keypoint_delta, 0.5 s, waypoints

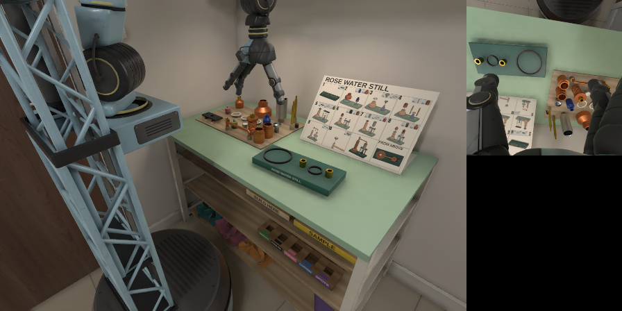R 73 252 825, 0 100 0, -73 0 69, 152, tips 0 -93 176, 30 125 157, 0 90 178, -30 125 157. Base. Camera 1285, -3 52 86, 100 5 0

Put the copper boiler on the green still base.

R507526583479499516540499500t500517499i500499500m500481499r500499500 B500500499
